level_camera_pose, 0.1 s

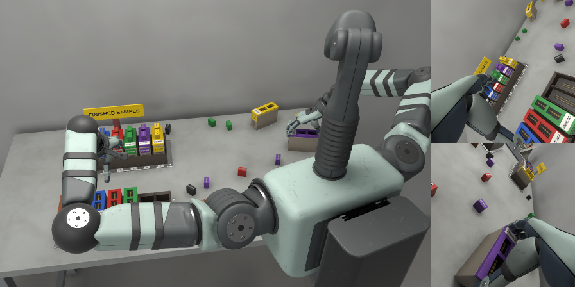R 306 959 1185, 0 100 0, -99 0 10, 81, tips 13 -16 100, 17 94 101, 3 93 103, -11 93 100. L -277 800 863, 0 100 1, -11 1 -99, 81, tips 13 27 93, 18 -105 93, 4 -106 95, -11 -106 91. Base. Camera 1873, 0 64 77, 100 0 0
R577740546500600500401500510081t500500500i500500500m500500500r500500500 L431700466500600501489501401081t500500500i500500500m500500500r500500500 B500500500

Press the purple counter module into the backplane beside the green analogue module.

R576740546501600500401501510081t500528505i500481505m500488502r500495501 Lt500500499i500499500
